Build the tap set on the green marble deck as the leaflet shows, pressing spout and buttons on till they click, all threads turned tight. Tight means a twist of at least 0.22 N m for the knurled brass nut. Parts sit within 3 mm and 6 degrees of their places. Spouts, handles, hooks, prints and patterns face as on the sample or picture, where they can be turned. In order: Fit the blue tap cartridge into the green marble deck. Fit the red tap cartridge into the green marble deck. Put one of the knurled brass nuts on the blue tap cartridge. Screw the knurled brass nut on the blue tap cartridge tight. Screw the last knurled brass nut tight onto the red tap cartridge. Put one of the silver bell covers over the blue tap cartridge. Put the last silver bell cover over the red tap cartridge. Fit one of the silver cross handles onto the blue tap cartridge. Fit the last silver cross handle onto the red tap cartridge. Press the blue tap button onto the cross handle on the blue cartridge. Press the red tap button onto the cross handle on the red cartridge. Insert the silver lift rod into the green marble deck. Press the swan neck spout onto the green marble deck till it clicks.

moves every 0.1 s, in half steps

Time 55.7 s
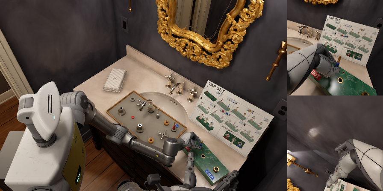C548 R546651321551513585585503448103t509490633i525612635m507613635r489613631e505726263 L580793416572568486480501402000t517461634i517438635m507451568r489453560e462784433

L557510411498506501500t500487496e582456479
L556510413t499487496e578456470
L553510416500506500500t499487496e567462451
L544506430t499487496e549470448
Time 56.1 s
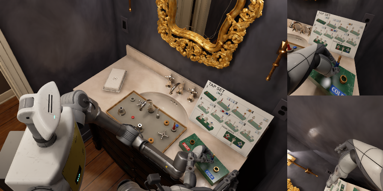C548 R546651321551513585585503448103t509490633i525612635m507613635r489613631e505726263 L591796399572568484478501402000t517461634i517438635m507451568r489453560e478776425

L530502451t499487496e534476456
L513500477498502499500t499487496
L502498494t499487495
Lt499487495
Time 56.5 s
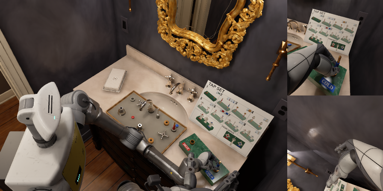C548 R546651321551513585586503448103t509490633i525612635m507613635r489613631e505726263 L597797389571568483476501403000t517461634i517438635m507451568r489453560e482773420

Lt499487495
Lt499487496
Lt499487496
Lt499487496
